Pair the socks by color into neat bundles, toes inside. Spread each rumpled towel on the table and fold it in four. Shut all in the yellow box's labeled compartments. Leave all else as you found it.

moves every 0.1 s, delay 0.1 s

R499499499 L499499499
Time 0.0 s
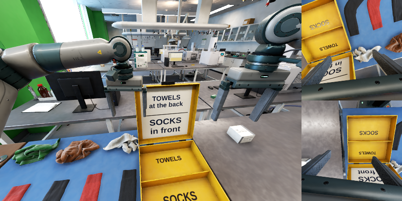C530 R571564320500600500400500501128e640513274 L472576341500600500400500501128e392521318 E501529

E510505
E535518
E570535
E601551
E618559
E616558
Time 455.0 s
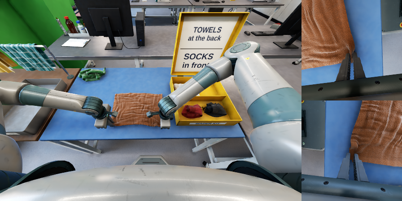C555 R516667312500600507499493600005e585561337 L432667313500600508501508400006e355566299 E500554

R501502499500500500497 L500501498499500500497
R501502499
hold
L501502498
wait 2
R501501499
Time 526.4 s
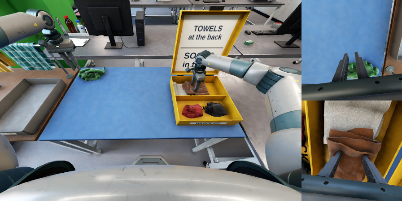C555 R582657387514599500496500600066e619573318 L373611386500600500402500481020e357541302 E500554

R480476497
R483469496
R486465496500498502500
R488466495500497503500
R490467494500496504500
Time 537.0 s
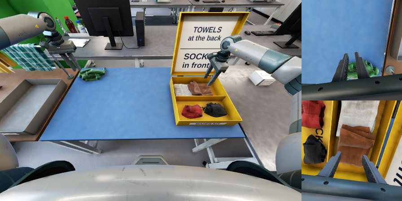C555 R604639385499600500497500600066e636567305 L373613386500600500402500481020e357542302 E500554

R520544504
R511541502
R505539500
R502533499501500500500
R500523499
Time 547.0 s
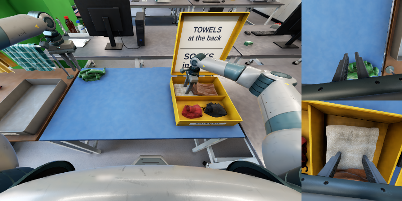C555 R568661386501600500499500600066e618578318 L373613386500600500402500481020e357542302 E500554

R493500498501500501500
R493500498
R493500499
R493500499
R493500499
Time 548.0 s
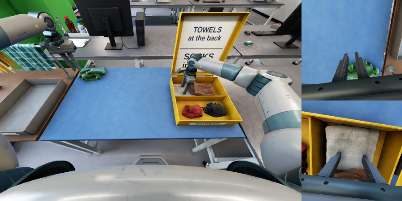C555 R563662385500600500499500600066e616579319 L373613386500600500402500481020e357542302 E500554

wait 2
R500488499
R500477499
R500464499
R500457499
R500449498500499500500
R499445497499497500500
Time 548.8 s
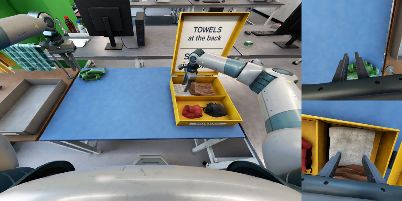C555 R563650385500600501499499600066e618573319 L373613386500600500402500481020e357542302 E500554

R497443492499494500500
R495443487499492500500
R493447482500491500500
R493452479500491500500
R493460478500492500500
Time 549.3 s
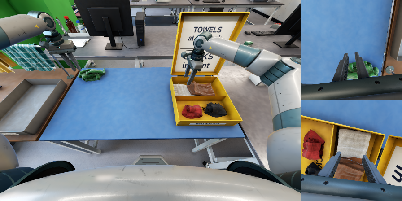C555 R561627381500600500490500599066e621562319 L373613386500600500402500481020e357542302 E500554

R493467480499493500500
R495478486
hold
hold
hold
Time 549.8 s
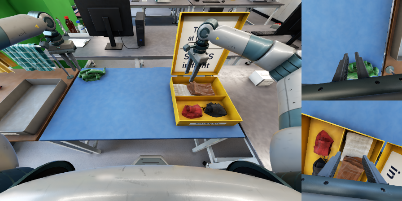C555 R559617375500600500482500598066e622558319 L373613386500600500402500481020e357542302 E500554

hold
hold
L502499498 B500501500
L503499498 B501502500
L504499498 B501503500
L504499498 B501504500
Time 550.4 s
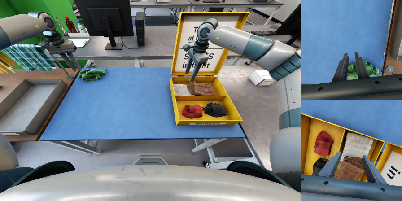C555 R559617375500600500482500598066e622558319 L373613386500600500402500481020e357542302 E500554

L506499497 B501505500
L507498496 B502505500
L508498496 B502506500
L509499497 B502507500
L510499496 B502508500
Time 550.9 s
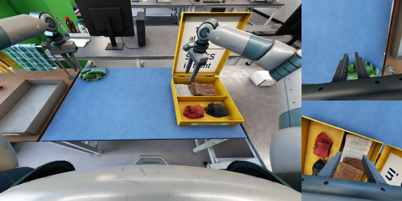C555 R559617375500600500482500598066e622558319 L376613385500600500402500481020e357542302 E500554

L511499496 B503509500
L512499495 B503510500
L513499495 B503511500
L514499495 B503512500
L515498494 B504512500
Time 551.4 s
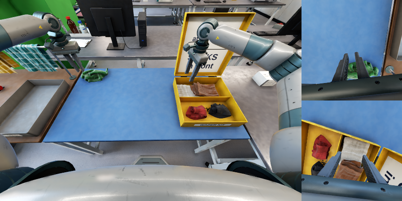C555 R559617375500600500482500598066e621558319 L380613384500600500402500481020e356541301 E500554

L516498494 B504513500
L517499494 B504513501
L518499494500501500500 B504514500
L518499494 B504514500
L519498494 B504515500
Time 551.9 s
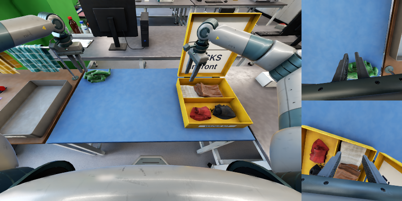C555 R559617375500600500482500598066e621558319 L387613382500600500402500482020e357541302 E500554

L519498494 B505516501
L520499493 B505516500
L520499493 B505516500
L521500493 B505517500
L521498492e506496506 B505517500
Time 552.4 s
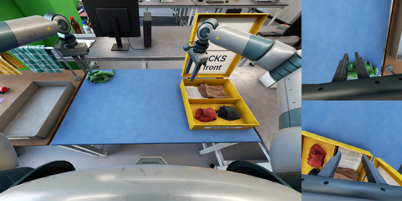C555 R559617375500600500482500598066e621558319 L395613380500600500402500482020e357541303 E500554

L521499492 B505517500
L521499492 B505517500
L522499493 B505518500
L522499493 B505518500
L522499493 B505517501
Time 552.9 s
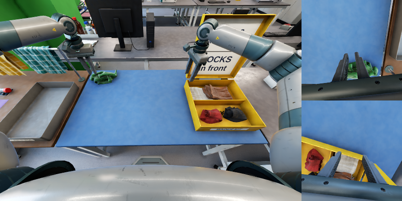C555 R559617375500600500482500598066e621558319 L404613377500600500402500482020e359540305 E500554

L522499492 B506517501
L522499492 B505517500
L521499493 B505518500
L521499493 B505517500
L520498493 B505517500
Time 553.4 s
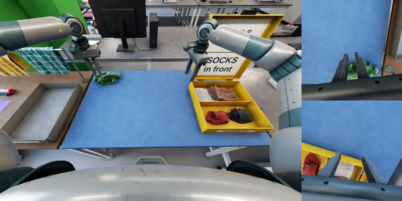C555 R559617375500600499482500598066e621558319 L413613375500600500402500482020e361539307 E500554

L521499493 B505516500
L521499493 B505516500
L520499493 B505516500
L519499493 B504515500
L518499493e509495507 B504515500
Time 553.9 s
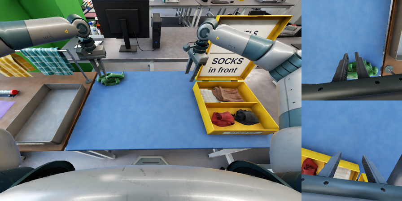C555 R559617375500600500482500598066e621558319 L421613373500600500402500482020e364539309 E500554

L517499493e509495507 B504514500
L517498494e509496507 B504514500
L516499494 B504513500
L516499495 B504512500
L515499495 B504512500
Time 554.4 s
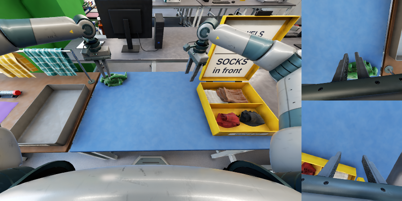C555 R559617375500600500482500598066e621558319 L428613370500600500402500482020e367537312 E500554

L514499495 B503511501
L513499495 B503510500
L511499495 B503509500
L512499495 B503509500
L510499496 B502508500
